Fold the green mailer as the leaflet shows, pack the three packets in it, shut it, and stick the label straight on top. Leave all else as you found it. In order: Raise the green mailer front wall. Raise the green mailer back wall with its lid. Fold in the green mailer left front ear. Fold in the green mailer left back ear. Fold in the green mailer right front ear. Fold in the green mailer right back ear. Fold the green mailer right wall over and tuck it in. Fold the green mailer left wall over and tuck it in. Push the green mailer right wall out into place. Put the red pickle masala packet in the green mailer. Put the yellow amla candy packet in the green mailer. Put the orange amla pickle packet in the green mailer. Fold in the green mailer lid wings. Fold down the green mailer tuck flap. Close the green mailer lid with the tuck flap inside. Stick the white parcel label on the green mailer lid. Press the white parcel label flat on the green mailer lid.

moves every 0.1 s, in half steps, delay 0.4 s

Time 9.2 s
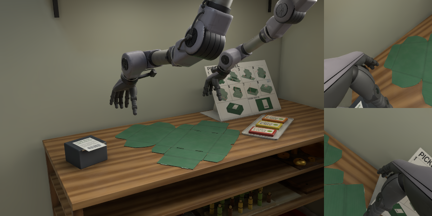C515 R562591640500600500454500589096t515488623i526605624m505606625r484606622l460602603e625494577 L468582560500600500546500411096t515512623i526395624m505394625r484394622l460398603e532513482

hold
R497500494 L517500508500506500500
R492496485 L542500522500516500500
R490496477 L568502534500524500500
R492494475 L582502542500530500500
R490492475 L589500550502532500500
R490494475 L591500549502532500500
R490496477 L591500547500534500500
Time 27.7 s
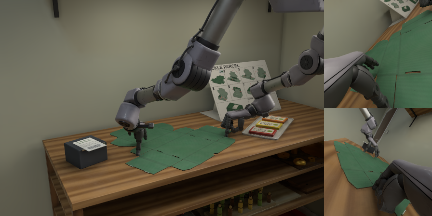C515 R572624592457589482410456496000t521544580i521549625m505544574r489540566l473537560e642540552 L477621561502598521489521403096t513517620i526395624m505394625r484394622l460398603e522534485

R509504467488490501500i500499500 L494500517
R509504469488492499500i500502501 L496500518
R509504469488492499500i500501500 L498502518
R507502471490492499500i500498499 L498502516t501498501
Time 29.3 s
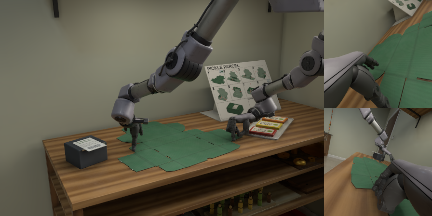C515 R575620577462583460411455491000t521544580i520545623m505544574r489540566l473537560e644541547 L473617569502598521489521403096t515516621i526395624m505394625r484394622l460398603e519532493

R487448531 L544450480
R488462523i500502501 L531462485
R493478513 L517480492
hold
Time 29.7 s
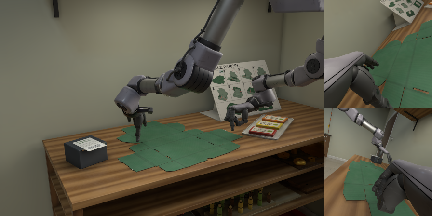C515 R573608582462583460411455491000t521544580i520545624m505544574r489540566l473537560e644542544 L480605566502598521489521403096t515512623i526395624m505394625r484394622l460398603e526537476

R500500500
hold
hold
hold
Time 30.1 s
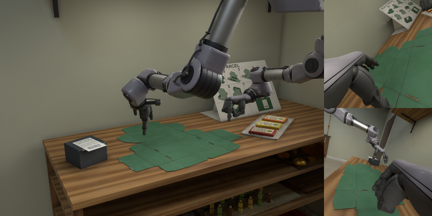C515 R572603585462583460411455491000t521544580i520547625m505544574r489540566l473537560e644542544 L485600564502598521489521403096t515512623i526395624m505394625r484394622l460398603e528538470

L500498500
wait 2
Lm500507500r500502500
Lm500533495r502520501l502508504
Lm500555473r504552487l508536505
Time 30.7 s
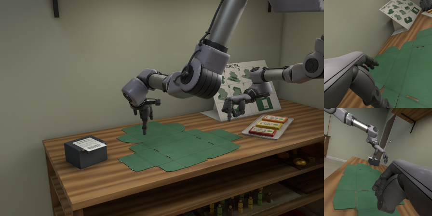C515 R572603585461583460411455492000t521544580i520547625m505544574r489540566l473537560e644541544 L484600564502598521489521403096t515512623i526395624m505394625r484394622l460398603e528537470

Li500501500m500551457r505562457l512560485
Lm500527461r503541447l510553457
Lm500508478r500513461l505526455
Lm500502492
Lm500501494r500500495l500499491
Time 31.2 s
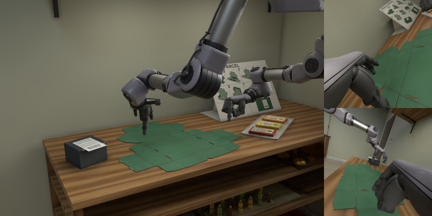C515 R572603585461583460411455492000t521544580i520547625m505544574r489540566l473537560e644541544 L484600564502598521489521403080t515512623i526395624m505441609r487433616l466423610e528537470

Lm500500496l500499496
hold
hold
hold
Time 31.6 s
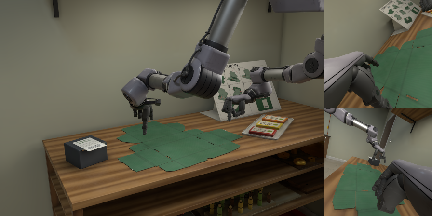C515 R572603585461583460411455492000t521544580i520547625m505544574r489540566l473537560e644541544 L484600564502598521489521403071t515512623i526396624m505457578r489460568l473463563e528537470

hold
R502494502504502500500 L523500486498504496500t500492501i499507501
R503488506506502501500 L549498471495506494500t500488501i499510501
R504486504506502503500 L574498457493510493500t500486501i499512501
R507486505508502503500 L586496454493512489500t500488497i499511497
R505482510510504503500 L592496449491512487500t500489491i499511492
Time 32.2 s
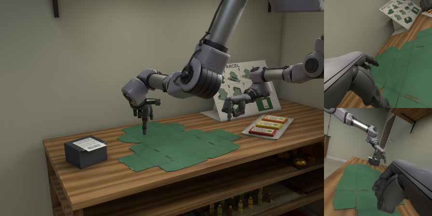C515 R572603585461583460411455492000t521544580i520547625m505544574r489540566l473537560e644542544 L485600564502598521489521403071t515512623i526396625m505456574r489460566l473462560e529538469

R505482508510504503500 L592496449491512489500t500489487i499510488
R505480510513504505500 L596496449491512489500t500492489i499507489
R507480509513504505500 L596496449493512487500t500494500i499506499m500500499r500500499l500500499
R507480509513504505500 L594496449493514487500t500500499i500500499m500500501r500500499l500501500
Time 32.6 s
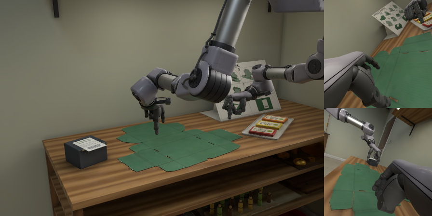C515 R573600587459585466412454490000t521544580i520547625m505544574r489540566l473537560e646543541 L502599554510598516483517403045t515495622i524412624m505456574r489460566l473462560e536538458

R505480510510504503500 L594496449491514487500t500499497i500501497m500500501r500499500l500501500
R505480510510504503500 L594496449491512487500t501493498i500507497m500500499r500500499l500500499
R505480510511504505500 L592496449491512489500t500501499i500499499m500500499r500500501l500499500
R505482508511504505500 L592496449491512489500t500500499i500500499
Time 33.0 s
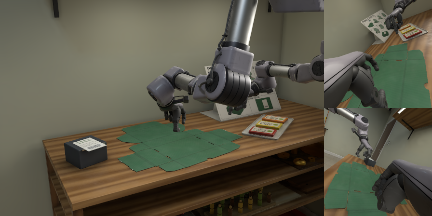C515 R574596589455586475413452489000t521544580i520547625m505544574r489540566l473537560e649543537 L522598543519598508476513404030t515485613i524422615m505456574r489460566l473462559e547538448

R505484508510504503500 L592496451493512487500t500494498i500506497m500500498r500500498l500500499
R503486506508502503500 L588496453493512489500t500502498i500499498m500500501r500499500l500500501
R502490504506502501500 L580496456493512491500t500498498i500502498m500500501r500500499l500501500
R503490506506502501500 L565496466493510491500t500504499i501496500r500500501l500500501
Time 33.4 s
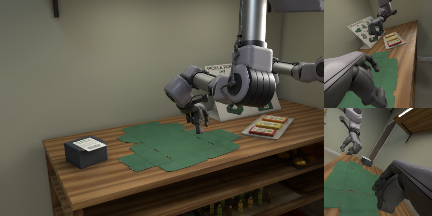C515 R574591592452586483414450488000t521544580i520547625m505544574r489540566l473537560e651544534 L543597532528596500468509406027t516483611i523424612m505456574r489460566l473462559e561537441

R502490504504502502500 L540498478495506492500
R500494502502500502500 L517498490i500497501
hold
hold
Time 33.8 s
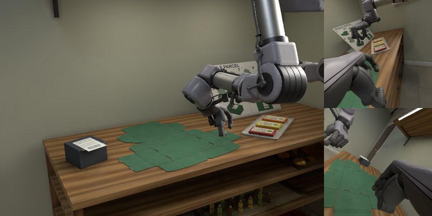C515 R575588593450586489415449486000t521544580i520547625m505544574r489540566l473537560e652544533 L562596522535593493460507408025t516481608i523426609m505457574r489460565l473463559e576534439

hold
B502500504
B509499514
R498500502 B519499529
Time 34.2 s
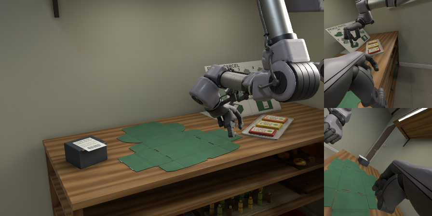C515 R575587593450586491415449486000t521544580i520547625m505544574r489540566l473537560e652544533 L566596520537592491459507409029t516484608i524423610m505456574r489460566l473462560e578534438

B529498543
B537498556
B543499565
B546499571
L498500500 B547499573
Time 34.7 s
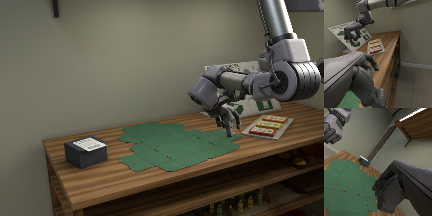C515 R568588596450586488416449481000t521544580i520547625m505544574r489540566l473537560e646544542 L562596521538592493464507407029t516484608i524423610m505456574r489460566l473462560e580534442

B546499570
B541499563
B536499557
B529499545
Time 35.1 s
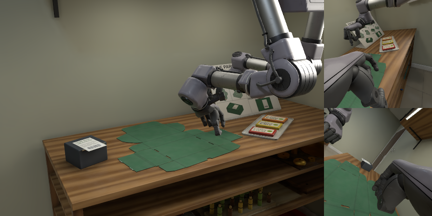C515 R539588601454586478422449464000t521544580i520547625m505544574r489540566l473537560e626544564 L549596527538592500484507402029t516484608i524423610m505456574r489460566l473462560e582534453

B519499529
B509499514
hold
hold
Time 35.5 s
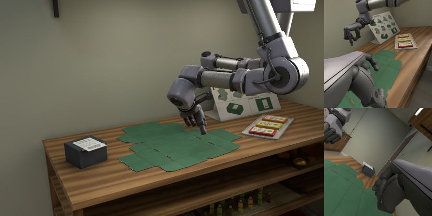C515 R512587600458586470430449451000t521544580i520547625m505544574r489540566l473537560e607544579 L536596530537592507502507400029t516484608i524423610m505456574r489460566l473462560e582534462

hold
hold
R498530498 L500526496
R498564496 L501552492
